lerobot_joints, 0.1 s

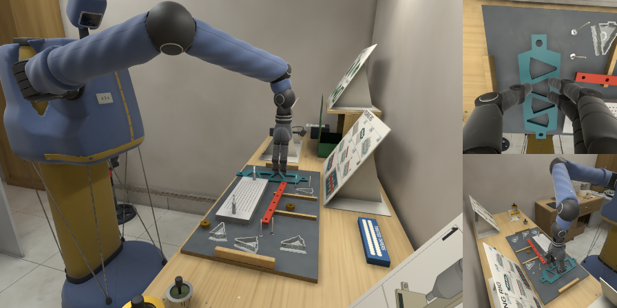R joints 105 8 -113 78 -72 18 -110, 864 64 61, 0 0 -100, 0 -100 0, 29, tips 0 -26 177, 15 25 178, -15 25 178. Torso joints 598. Base. Camera 994 -902 428, -31 90 -31, 95 32 -2
{"j1.pos": 104.5, "j2.pos": 7.9, "j3.pos": -113.3, "j4.pos": 77.6, "j5.pos": -72.3, "j6.pos": 18.1, "j7.pos": -110.2, "grip.pos": 19, "thumb_x.pos": 0.0, "thumb_y.pos": -26.3, "thumb_z.pos": 177.0, "index_x.pos": 15.2, "index_y.pos": 25.3, "index_z.pos": 178.5, "middle_x.pos": -15.2, "middle_y.pos": 25.4, "middle_z.pos": 178.3, "t1.pos": 598.4, "forward.pos": 0.0, "left.pos": 0.0, "turn_left.pos": 0.0}

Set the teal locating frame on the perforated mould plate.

{"j1.pos": 105.5, "j2.pos": 10.3, "j3.pos": -113.5, "j4.pos": 80.5, "j5.pos": -72.1, "j6.pos": 18.0, "j7.pos": -112.8, "grip.pos": 19, "thumb_x.pos": 0.0, "thumb_y.pos": -26.2, "thumb_z.pos": 177.0, "index_x.pos": 15.2, "index_y.pos": 25.0, "index_z.pos": 177.9, "middle_x.pos": -15.2, "middle_y.pos": 25.0, "middle_z.pos": 177.9, "t1.pos": 598.4, "forward.pos": 0.0, "left.pos": -0.1, "turn_left.pos": 0.0}
